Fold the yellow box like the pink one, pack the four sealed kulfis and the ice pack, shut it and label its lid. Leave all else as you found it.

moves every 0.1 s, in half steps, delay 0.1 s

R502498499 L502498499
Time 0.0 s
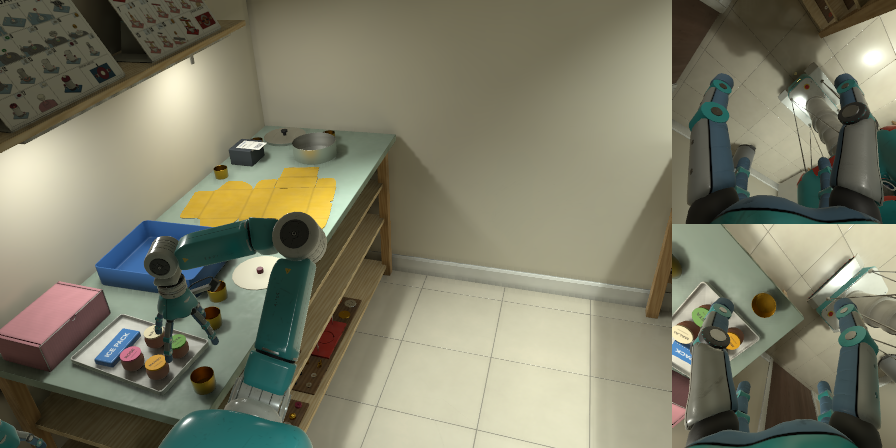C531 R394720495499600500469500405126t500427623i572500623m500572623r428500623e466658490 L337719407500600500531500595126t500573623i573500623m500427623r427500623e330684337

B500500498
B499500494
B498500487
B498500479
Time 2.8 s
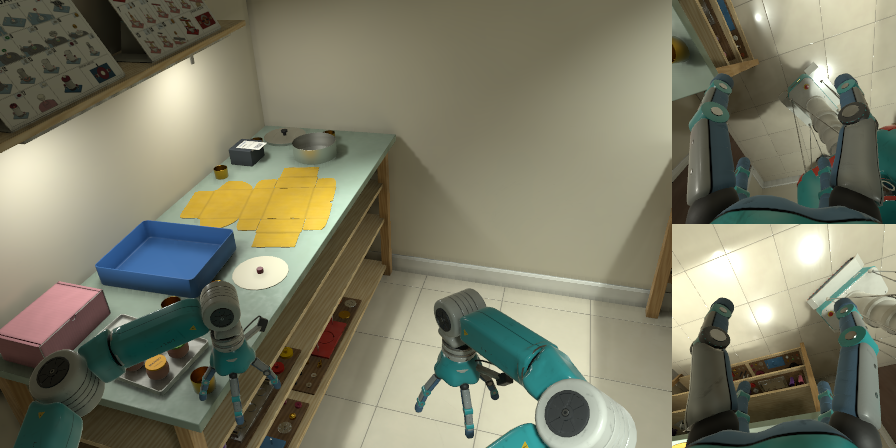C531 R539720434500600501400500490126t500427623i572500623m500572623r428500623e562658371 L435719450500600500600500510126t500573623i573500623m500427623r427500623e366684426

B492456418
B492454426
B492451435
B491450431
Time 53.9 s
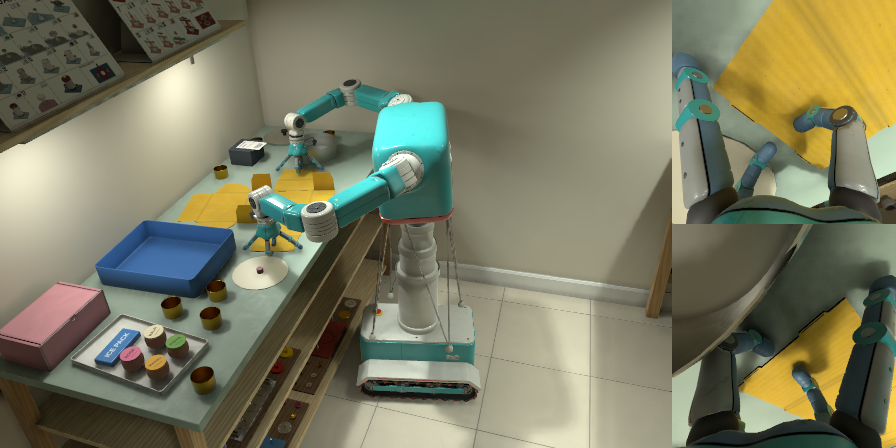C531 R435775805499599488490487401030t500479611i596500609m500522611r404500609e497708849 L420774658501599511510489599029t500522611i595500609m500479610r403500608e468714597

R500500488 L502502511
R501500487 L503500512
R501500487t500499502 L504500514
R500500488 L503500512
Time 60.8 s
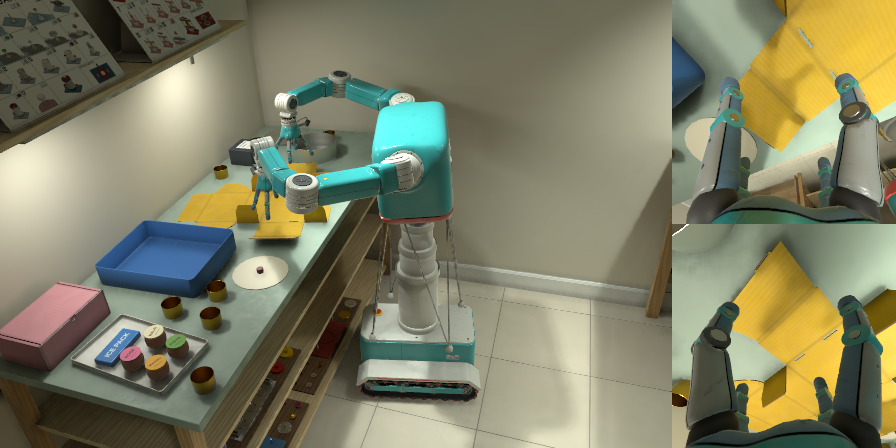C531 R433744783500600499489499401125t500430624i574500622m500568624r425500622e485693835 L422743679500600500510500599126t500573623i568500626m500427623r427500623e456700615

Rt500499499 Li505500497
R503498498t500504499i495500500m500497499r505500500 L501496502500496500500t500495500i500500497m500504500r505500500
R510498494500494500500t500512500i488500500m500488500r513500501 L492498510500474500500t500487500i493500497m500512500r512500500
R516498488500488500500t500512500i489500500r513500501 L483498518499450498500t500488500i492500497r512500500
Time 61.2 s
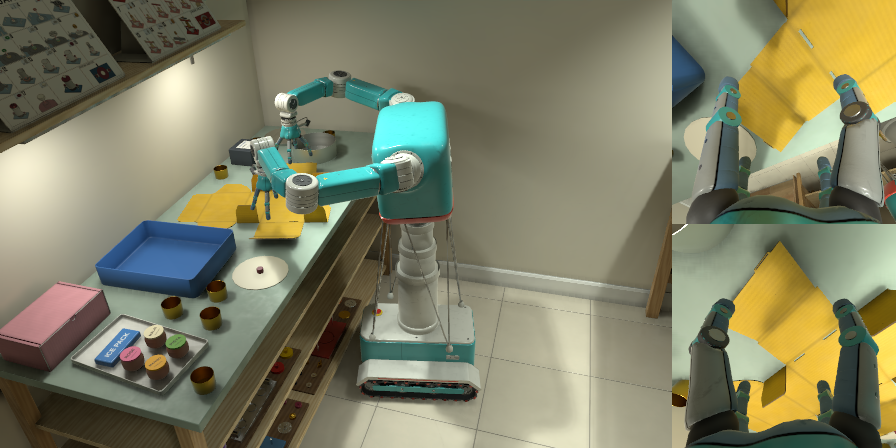C531 R433744783500600499490499401126t500430623i569500624m500569624r430500623e485693835 L422743680500600500507500600126t500570623i567500626m500430624r431500623e456700615

R521496482500482500500t500510500i490500500m500489500r512500500 L481498522497438499500t500490500i495500497m500510499r511500500
R525496477500478500500t500506499i490500499m500490499r510500499 L481498522497436499500t500493500i492500499m500510500r511500500
R529498474500476500500t500505499i490500499m500489499r510500499 L480498520498436501500t500495500i490500500m500511500r511500500
R530498473502476499500t500505500i489500500m500489500r511500500 L478498521498438501500t500495500i489500500m500511500r511500500
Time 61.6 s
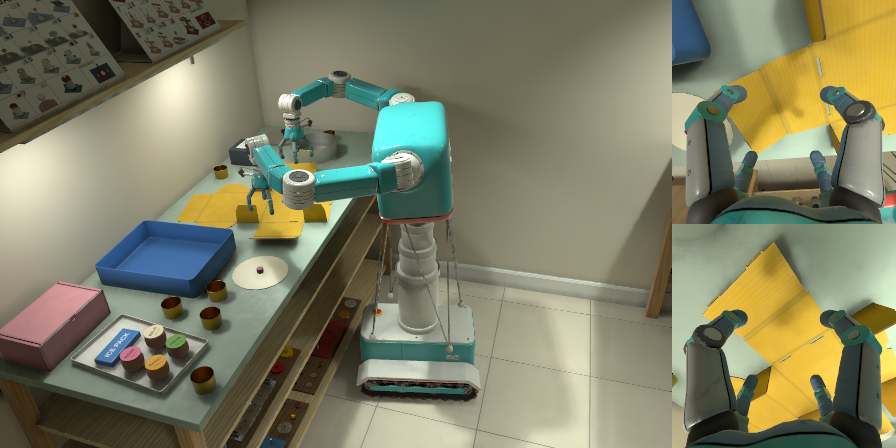C531 R437744779500600499504499400098t500443623i555500623m500555623r446500623e484693835 L418743684501600499463502593098t500556623i556500623m500445623r446500623e454700621

R530498473502476499500t500506500i488500500m500488500r512500500 L479498523497438499500t500494500i489500500m500511500r511500500
R530498473500474500500t500508500i488500500m500488500r512500500 L479498523497436499500t500493500i489500500m500511500r512500500
R530498473500474500500t500508500i488500500m500488500r512500500 L481498522497436499500t500492500i488500500m500512500r512500500
R532498472500476500500t500509500i488500500m500488500r512500500 L480498520497438499500t500492500i488500500m500512500r512500500
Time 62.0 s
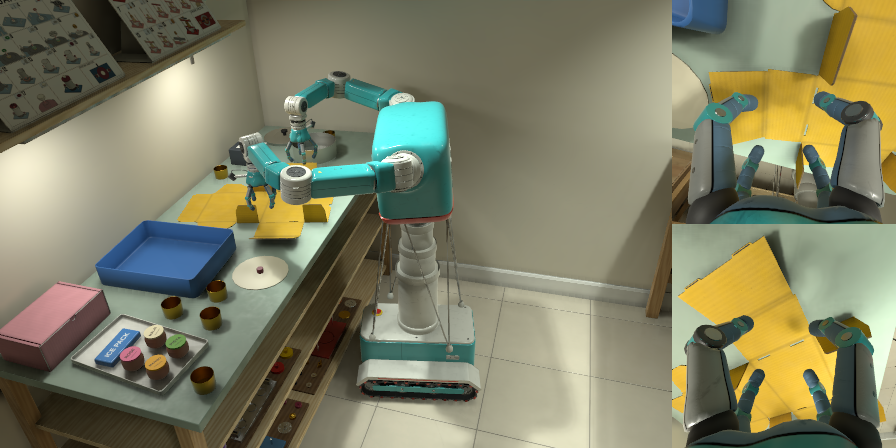C531 R443745773500600500522500403077t500451623i542500623m500541623r459500623e484693834 L413744689503600498425503566077t500549623i543500624m500458624r459500623e451700629

R532496472500476500500t500508500i488500500m500488500r512500500 L480498520497438499500t500492500i488500500m500512500r512500500
R530496473500474500500t500512500i488500500m500489500r511500500 L478498521496436500500t500489500i487500500m500512500r511500500
R530498473500474500500t500512500i495500500m500495500r505500500e494496490 L479498523496436500500t500488500i494500500m500506500r506500500
R530498473500476500500t500512500i495500500m500496500r504500500e494496490 L481498522497438499500t500488500i494500500m500505500r504500500
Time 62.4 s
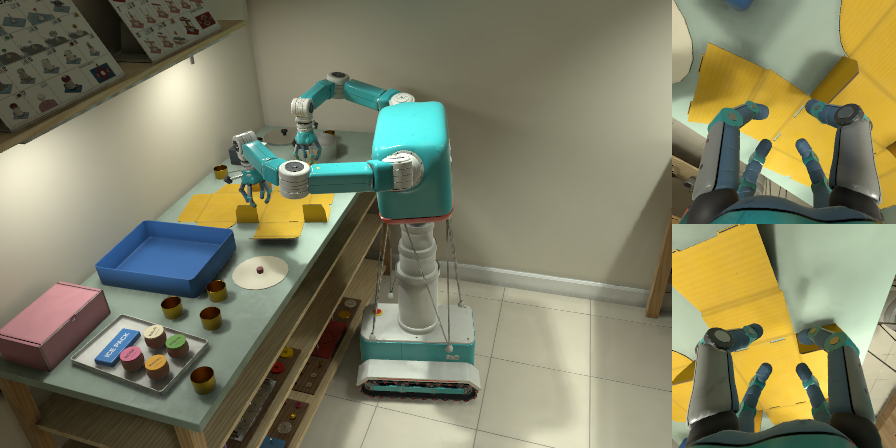C531 R450745767500600500540500408051t500464623i528500623m500528623r472500623e482693832 L408744694505600497403505524052t500537623i529500624m500472624r472500624e450699636

R530498473500476500500t500503499i494500498m500494498r506500498e492498488 L481498522498438501500t500496499i493500498m500507498r507500498
R529498474500476500500t500512495i478500491m500478491r522500491e492498488 L480498520498438501500t500487495i477500490m500522490r522500490
R524498478500480500500t500502499i497500499m500497499r503500499 L478496521497436499500t500497499i496500499m500504499r503500499
R521498482500484500500t500513496i486500494m500487494r513500494 L479498523497436499500t500488496i487500494m500513494r512500494
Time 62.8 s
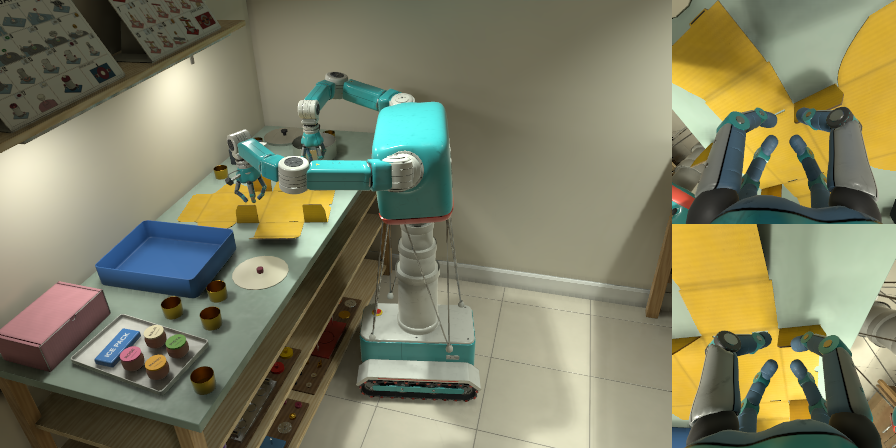C531 R456745762500600500556500417026t500476621i515500619m500515619r485500619e481693830 L403744698506600498403506478025t500524621i515500619m500485619r486500619e449699644

R517498486500488500500t500497503i510500504m500510504r489500504 L481498522497438499500t500502502i511500504m500489504r489500504
R512496490500490500500t500501501i500500501m500500501r500500501 L481498519497442499500
Rt500495502i511500504m500511504r489500504 L489498512498464501500t500505503
Rt500498501
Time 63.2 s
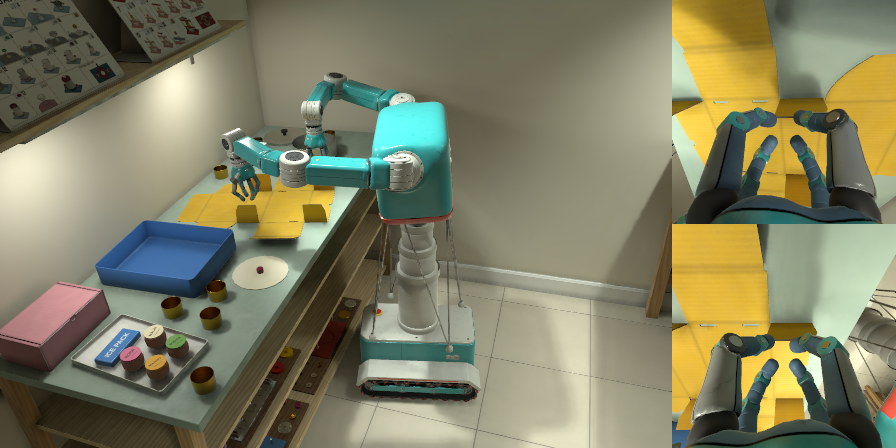C531 R458745759500600500563500422027t500477622i517500621m500518621r482500621e480693828 L399744703508600499421506439032t500524622i522500622m500479622r479500622e449699654

Ri507500502r494500502 L502496499500498500500m500498501
Rm500503501
hold
R502502499 L503500501
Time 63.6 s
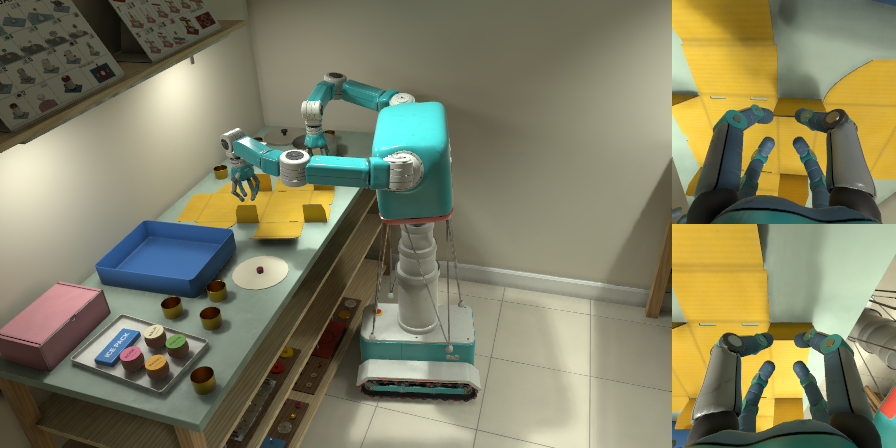C531 R458745759500600500563500422036t500475623i524500623m500524623r476500623e480692828 L399744703508600499423506437036t500525623i525500623m500475623r476500623e449699655

R504518500 L506516501
R506536498 L507536500499500503500
R506546498 L506548498
R505548497 L506548498
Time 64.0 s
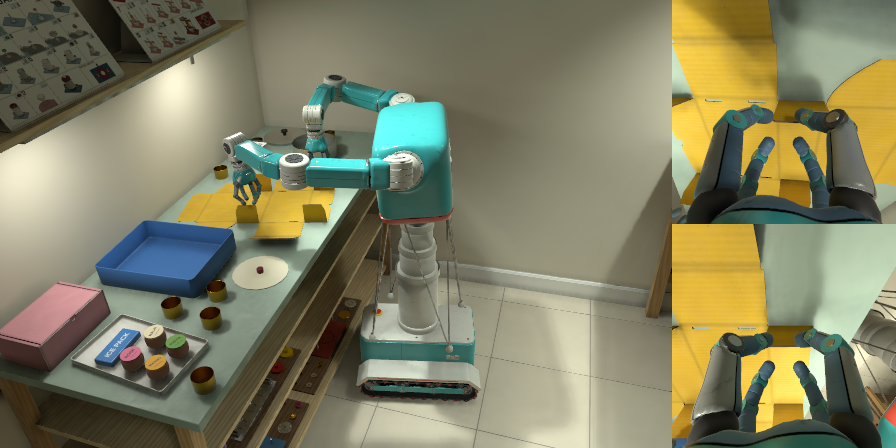C531 R459750759500600500563500422036t500475623i525500623m500525623r476500623e479695828 L400750703507600499422505437036t500525623i525500623m500475623r476500623e449701654

R503542498497498499500 L504540500
R503532501 L503530501
R501518502500500500500 L501518502
R502504499
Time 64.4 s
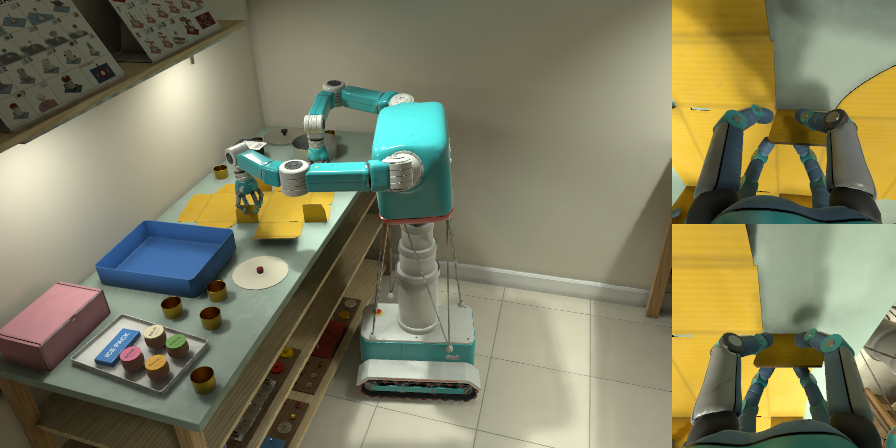C531 R459759758500600499563499423036t500475623i525500623m500525623r476500623e479701829 L400758703507600499422505437036t500525623i525500623m500475623r476500623e448706652

hold
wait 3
Rt500504500i495500500m500495500r505500500 Lt500495500i496500501m500505500r504500501
hold
Rt500504500i495500500m500495500r505500500 Lt500495500i495500500m500505500r504500500
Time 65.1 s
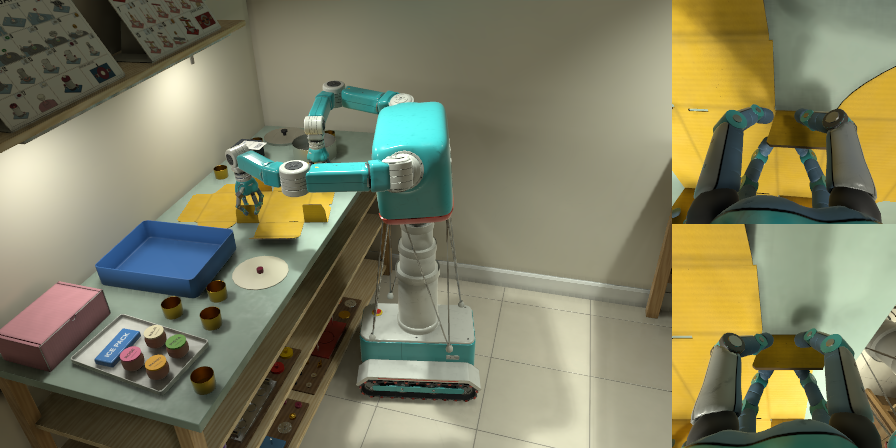C531 R459759758500600500563500422035t500476623i524500623m500524623r477500623e478701828 L400758703506600499422505437034t500524623i524500623m500476623r476500623e448706653

Rt500504500i495500500m500495500r505500500 Lt500495500i494500500m500505500r506500500
Rt500504500i495500500m500495500r505500500 Lt500495500i494500500m500505500r506500500
Rt500504500i495500500m500495500r505500500 Lt500495500i494500500m500506500r505500500
Rt500504500i495500500m500495500r505500500 Lt500495500i494500500m500506500r506500500
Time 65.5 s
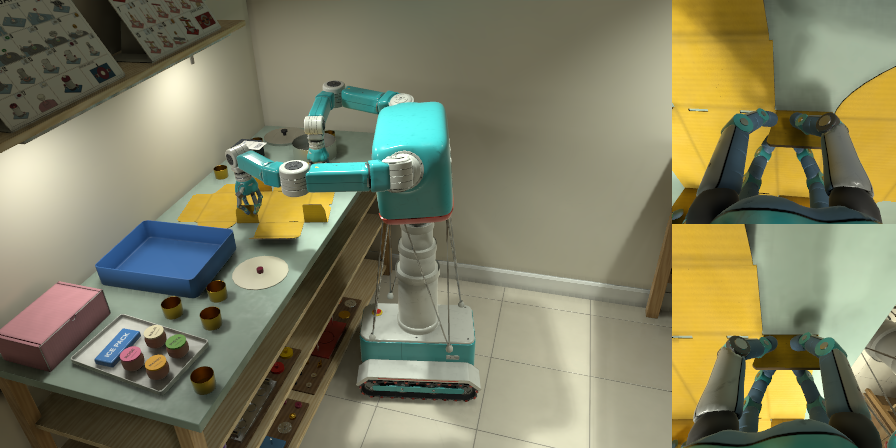C531 R459759758500600500563500422023t500482623i518500623m500518623r483500623e478701828 L400758703506600499422505437021t500517623i518500624m500482623r482500624e448706653

Rt500504500i495500500m500495500r505500500 Lt500495500i494500500m500506500r506500500
Rt500504500i494500500m500495500r505500500 Lt500495500i494500500m500506500r506500500
Rt500504500i494500500m500494500r506500500 Lt500495499i493500499m500506499r506500499
Rt500504501i494500500m500494500r506500500 Lt500495500i493500499m500506499r507500499
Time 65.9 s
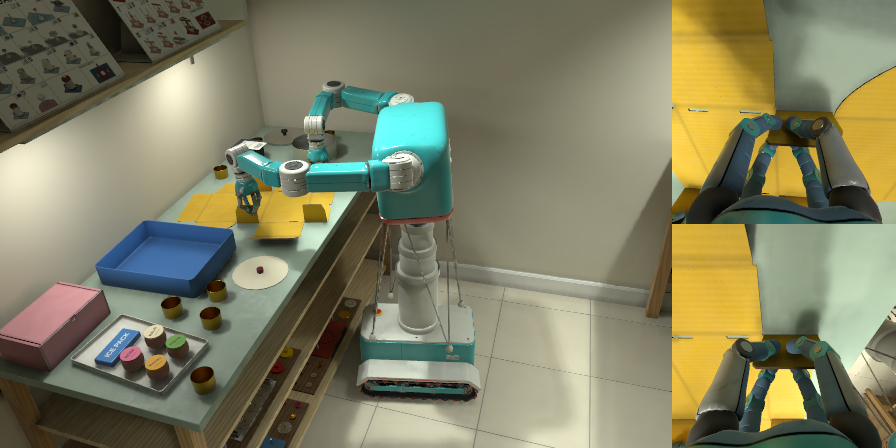C531 R459759758500600500563500422013t500486623i512500624m500512623r488500624e478701828 L400758703506600499422505437009t500511623i511500624m500489624r489500624e448706653

Rt500505500i499500499m500494499r506500499 Lt500497499i495500498m500505498r505500498
Rt500502500i497500499m500497499r503500499 Lt500493496i489500493m500511493r511500493
Rt500505497i489500495m500491495r509500495 Lt500489492i482500488m500517488r518500488
Rt500509494i482500490m500485490r516500490 Lt500488492i481500487m500518488r519500487
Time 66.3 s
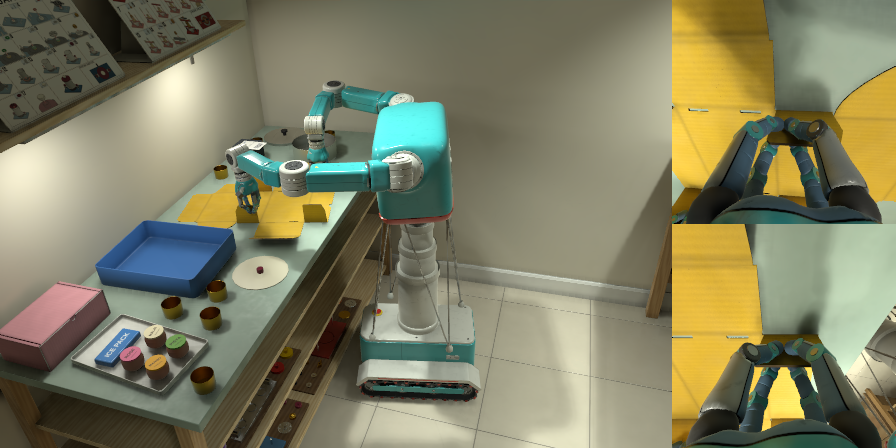C531 R459759758500600500563500422006t500490624i511500624m500509624r491500624e478701828 L400758703506600499422505437004t500509624i509500624m500491624r491500624e448706653

Rt500512492i479500487m500481487r520500487 Li482500488r517500489
Li483500489m500517490
hold
Ri481500488m500482489
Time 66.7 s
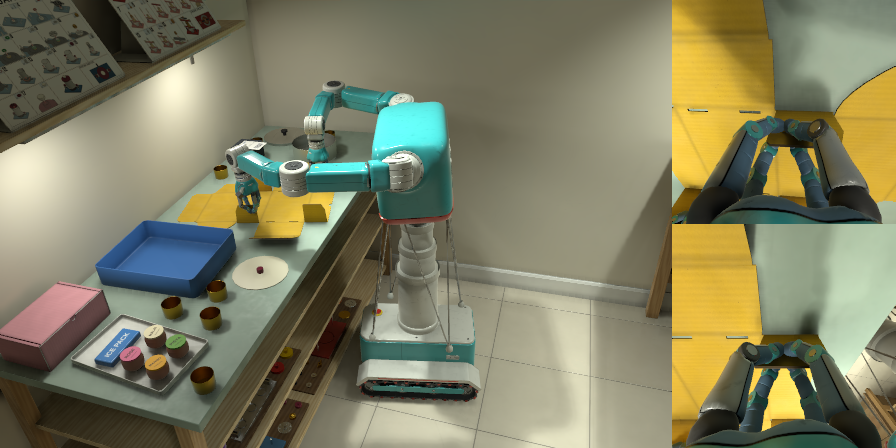C531 R459759758500600500563500422003t500491622i508500624m500508623r492500623e478701828 L400759703507600499422505437002t500508622i508500623m500492623r492500623e448706653

Rt500510494 L502496499
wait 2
R494494502501502502500 L511496498501500513500
R486492500 L519494497501500528500
R479490497 L526494495503500534500
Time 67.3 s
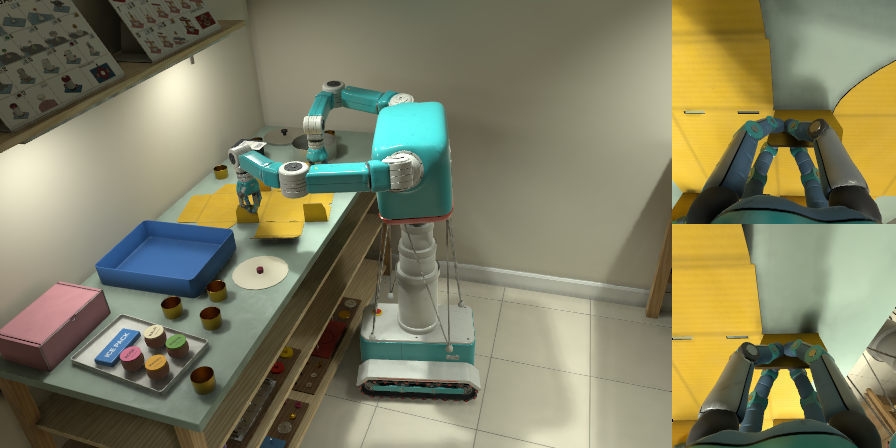C531 R458759759500600500563500422003t500491622i508500624m500507623r492500623e478701828 L401758703500600500422500437003t500508622i508500623m500492623r492500623e448706650

R476490496 L526496500504500536500
R473492498 L527498502505500537500
R472494497 L530498502505500537500
R470496498499500503500 L532498501503502538500
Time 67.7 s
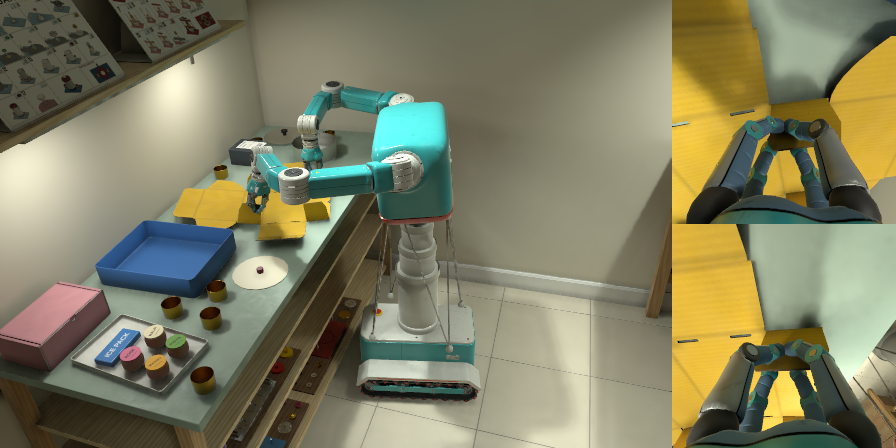C531 R453758758501600501563500422002t500492622i509500624m500507623r492500624e477701827 L405758702473596502425480436003t500508622i508500623m500491623r492500623e449704636

R467500500 L531500504505502537500
R465504501 L532504506505502526500
R466508498t500507496i479501487 L532506506503502512500
R464516499 L533508507i484500490m500519487
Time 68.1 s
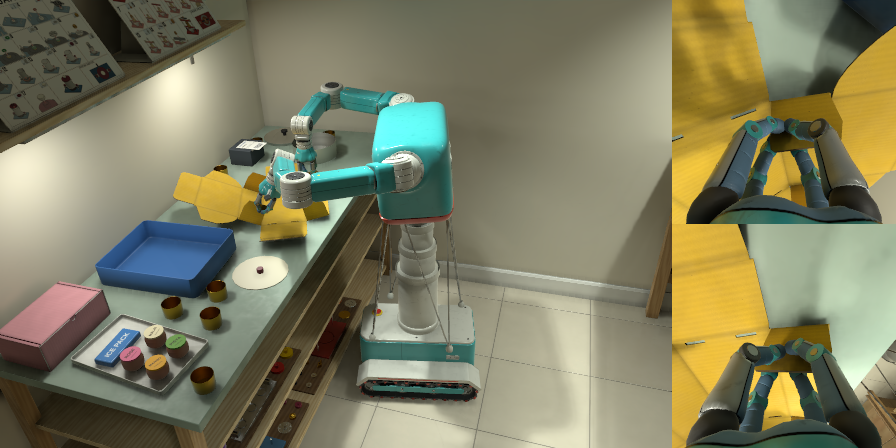C531 R447758759501600501564501423000t500493621i511500624m500507623r492500624e476701825 L409759701452587503433465435005t500509623i508500623m500490624r492500623e451704629

R463524502t500508495e495510492 L533512507e501500497
R465536501 L531516508
R468546502 L530520509
R473556503497504499500 L529526508
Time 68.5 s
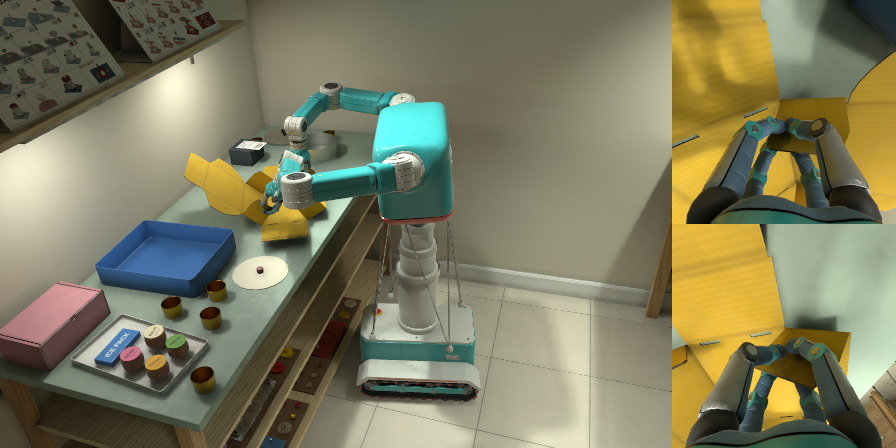C531 R440759759499600501564501423000t500493621i513500625m500506622r492500623e475701823 L414760701449586503434464434006t500510623i507500622m500490624r492500623e451704628

R482562502 L526528507i486500491m500520486r516500490
R494554502 L521530508
R502540499 L518530505
L513528501500504496500
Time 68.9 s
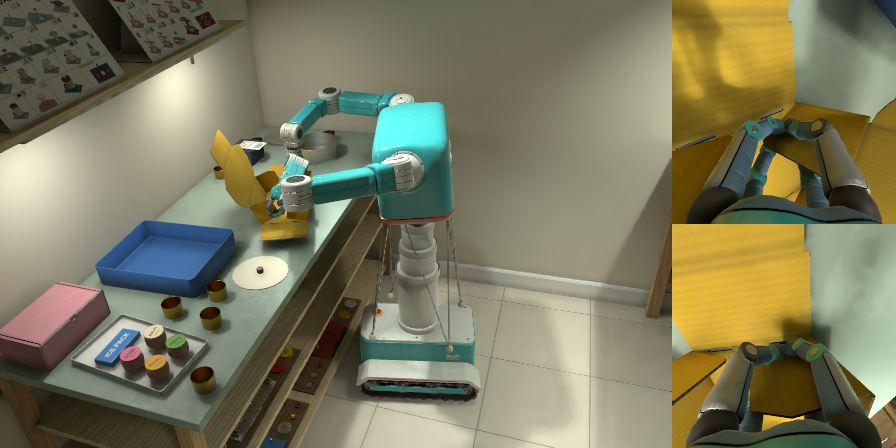C531 R436766760499600500563501423000t500492621i510500624m500506622r492500623e474706821 L418764701450586504433464435005t500509622i507500622m500490624r493500622e451706628

L511530502
L507526503
L501524502
Li487500493m499521487r514500492
